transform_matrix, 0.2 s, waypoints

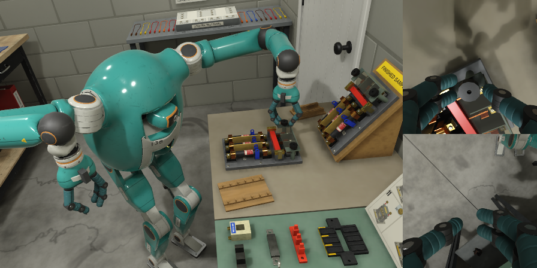R 330 -405 173, 0 0 -100, -5 100 0, 17, tips 0 -17 145, 12 16 146, -12 16 147. L 473 294 77, -1 0 -100, 98 22 -1, 31, tips 0 24 145, 12 -23 147, -12 -24 147. Base. Camera 965 -594 772, -59 56 -59, 74 66 -11
right matrix: -0.999 -0.050 -0.002 0.330 -0.050 0.999 -0.001 -0.405 0.002 0.000 -1.000 0.173; gripper: 0.017; thumb: 0.000 -0.017 0.145; index: 0.012 0.016 0.146; middle: -0.012 0.016 0.147
left matrix: -0.217 0.976 -0.006 0.473 0.976 0.217 0.001 0.294 0.003 -0.005 -1.000 0.077; gripper: 0.031; thumb: 0.000 0.024 0.145; index: 0.012 -0.023 0.147; middle: -0.012 -0.024 0.147
base: 0.000 0.000 0.000

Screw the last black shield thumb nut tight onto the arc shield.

right matrix: -0.999 -0.049 -0.002 0.330 -0.049 0.999 -0.001 -0.405 0.002 0.000 -1.000 0.173; gripper: 0.016
left matrix: -0.683 0.730 -0.004 0.473 0.730 0.683 0.004 0.295 0.006 0.000 -1.000 0.077; index: 0.012 -0.023 0.146
